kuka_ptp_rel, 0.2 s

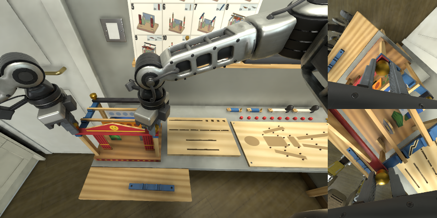R joints 103 16 -107 108 -82 73 -148, 360 -9 244, 0 0 -100, 84 -55 0, 26. L joints 66 60 -65 115 81 -98 161, 397 258 244, 0 0 -100, 94 34 0, 26. Torso joints 481. Base. Head -7 47. Camera 119 -10 593, 68 -8 -73, -12 -99 0

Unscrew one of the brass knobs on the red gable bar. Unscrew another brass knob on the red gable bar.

R: PTP_REL {A1 2.10, A2 -0.50, A3 -1.82, A4 0.08, A5 1.71, A6 -1.89, A7 22.03}
R: GRIP(40.9)
L: PTP_REL {A1 0.73, A2 0.12, A3 -0.53, A4 0.02, A5 0.42, A6 0.04, A7 -22.84}
L: GRIP(40.9)
SET_torso({t1 -1.8})
